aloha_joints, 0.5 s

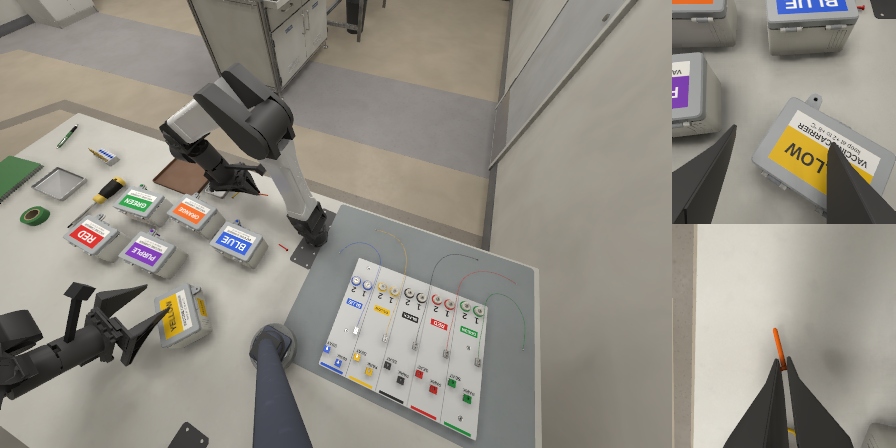R joints 2 11 112 69 97 -21, 284 -328 55, -18 -13 -97, -41 91 -4, 6. L joints 26 -5 132 32 50 111, 270 37 108, -4 -70 -71, -98 18 -12, 75. Camera -130 -58 627, 22 -43 -88, -89 -46 0
[0.462, -0.095, 2.311, 0.560, 0.868, 1.940, 1.00, 0.038, 0.188, 1.948, 1.196, 1.693, -0.370, 0.09]

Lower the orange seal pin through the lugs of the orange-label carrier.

[0.462, -0.095, 2.311, 0.560, 0.868, 1.940, 1.00, 0.038, 0.010, 1.975, 1.028, 1.560, -0.321, 0.00]
